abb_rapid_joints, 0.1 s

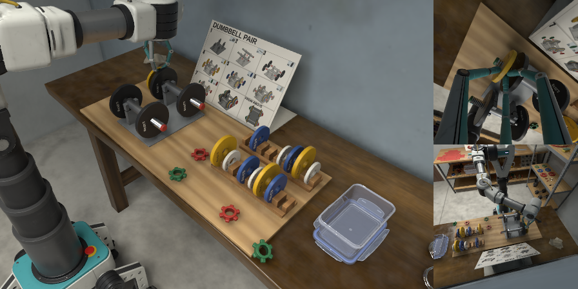R joints 81 4 -91 55 -97 83 -43, 599 103 139, 0 -1 -100, 9 -100 1, 12, tips 0 -20 199, 4 7 197, -8 5 198. Torso joints 404. Base. Camera -70 -882 797, 53 53 -66, 71 -71 0
MoveAbsJ [81.5,3.6,-91.3,55.3,-97.3,83.2,-42.8], vmax, fine, tool0;
g_MoveTo 12.0;
Set_thumb [0.0,-19.7,198.9];
Set_index [4.4,7.0,197.0];
Set_middle [-7.9,4.9,197.7];
Set_torso [403.8];
Set_base [0.0,0.0,0.0];

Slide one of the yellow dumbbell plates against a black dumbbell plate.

MoveAbsJ [82.6,4.1,-90.8,56.3,-96.7,84.3,-41.9], vmax, fine, tool0;
g_MoveTo 19.0;
Set_thumb [0.0,-21.7,197.9];
Set_index [7.4,10.0,197.0];
Set_middle [-12.9,10.9,197.7];
